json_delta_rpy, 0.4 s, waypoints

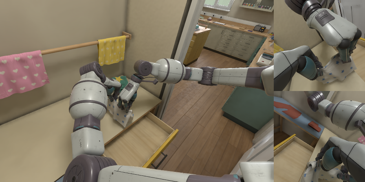R 582 -7 961, 0 1 -100, 4 100 1, 0, tips 20 47 154, 30 64 155, 4 59 153. L 704 -13 956, 0 0 -100, 4 100 0, 0, tips 21 -47 154, 31 -64 155, 6 -61 153. Base. Camera 225 414 1526, 46 -64 -61, -75 -65 12

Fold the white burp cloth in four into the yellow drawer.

{"right": {"position": {"x": -57.4, "y": -10.3, "z": 10.0}, "rotation": {"roll": 0.0, "pitch": 0.1, "yaw": 0.0}, "thumb": {"thumb_x": 5.8, "thumb_y": 39.5, "thumb_z": -19.2}, "index": {"index_x": -2.1, "index_y": -29.1, "index_z": -14.0}, "middle": {"middle_x": 2.9, "middle_y": -9.7, "middle_z": -5.3}}, "left": {"position": {"x": -57.4, "y": -10.3, "z": 0.0}, "rotation": {"roll": 0.0, "pitch": 0.2, "yaw": 0.0}, "thumb": {"thumb_x": 5.5, "thumb_y": -40.1, "thumb_z": -18.8}, "index": {"index_x": -3.1, "index_y": 28.5, "index_z": -14.2}, "middle": {"middle_x": 0.7, "middle_y": 8.9, "middle_z": -5.0}}, "base": {"forward": 0.3, "left": 0.0, "turn_left": 0.0}}
